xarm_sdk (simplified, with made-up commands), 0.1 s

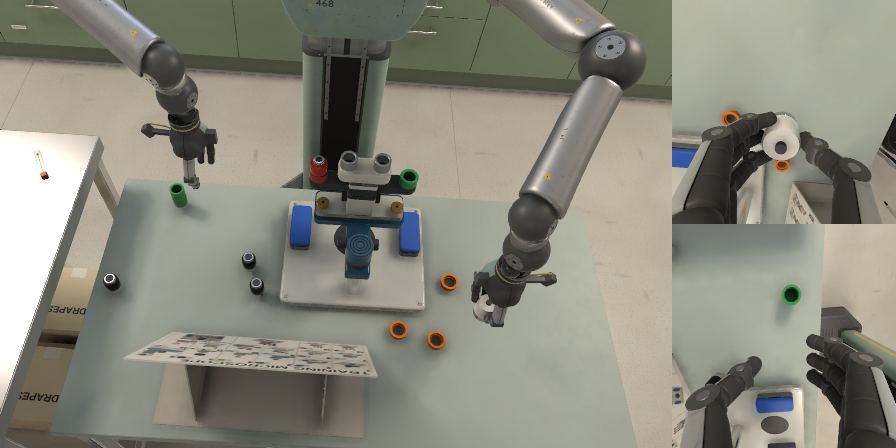R 332 -319 177, -1 1 -100, -100 0 1, 51, tips 0 -35 145, 23 34 147, 0 34 147, -23 34 147. L 606 310 142, -1 0 -100, 100 1 -1, 35, tips 0 25 145, 23 -17 145, 0 -28 147, -23 -17 144. Base. Camera 1100 -31 1182, -54 2 -84, -4 100 5
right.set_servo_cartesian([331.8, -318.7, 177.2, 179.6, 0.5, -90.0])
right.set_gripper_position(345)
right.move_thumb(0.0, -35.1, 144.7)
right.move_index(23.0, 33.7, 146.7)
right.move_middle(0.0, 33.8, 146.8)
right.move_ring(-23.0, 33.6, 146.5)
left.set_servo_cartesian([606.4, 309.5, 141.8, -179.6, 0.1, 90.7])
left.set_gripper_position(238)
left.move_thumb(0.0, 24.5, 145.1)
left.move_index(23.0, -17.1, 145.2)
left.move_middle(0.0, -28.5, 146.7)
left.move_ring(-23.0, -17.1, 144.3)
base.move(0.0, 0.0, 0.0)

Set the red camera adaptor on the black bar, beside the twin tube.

right.set_servo_cartesian([323.2, -358.4, 147.1, 180.1, 0.0, -90.1])
right.set_gripper_position(349)
right.move_thumb(0.0, -34.7, 144.8)
right.move_index(23.0, 33.8, 146.8)
right.move_middle(0.0, 33.6, 146.9)
right.move_ring(-23.0, 33.8, 146.6)
left.set_servo_cartesian([606.2, 309.2, 142.2, -179.6, 0.1, 90.7])
left.set_gripper_position(139)
left.move_thumb(0.0, 10.8, 141.0)
left.move_index(23.0, -15.4, 144.7)
left.move_middle(0.0, -9.9, 141.1)
left.move_ring(-23.0, -15.8, 143.9)
base.move(-0.2, -0.1, 0.0)
